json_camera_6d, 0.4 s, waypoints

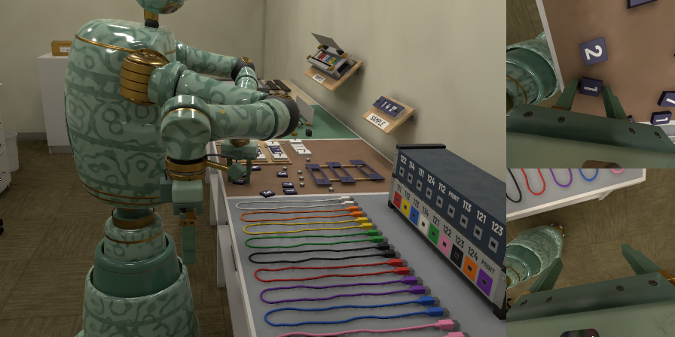R -114 124 810, -3 94 34, 15 34 -93, 110. L -45 32 1481, -3 94 34, 98 9 -15, 47. Base. Camera 557, 3 -94 -34
{"right": {"position": [-0.114, 0.124, 0.810], "rotation": [0.989, -0.023, 0.149, 0.148, 0.344, -0.927], "gripper": 0.110}, "left": {"position": [-0.045, 0.032, 1.481], "rotation": [0.172, -0.334, 0.927, 0.985, 0.087, -0.152], "gripper": 0.047}, "base": [0.000, 0.000, 0.000]}

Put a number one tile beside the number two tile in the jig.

{"right": {"position": [-0.114, 0.124, 0.810], "rotation": [0.989, -0.024, 0.149, 0.148, 0.344, -0.927], "gripper": 0.110}, "left": {"position": [-0.046, 0.033, 1.481], "rotation": [0.181, -0.334, 0.925, 0.983, 0.091, -0.160], "gripper": 0.027}, "base": [0.000, 0.000, 0.000]}
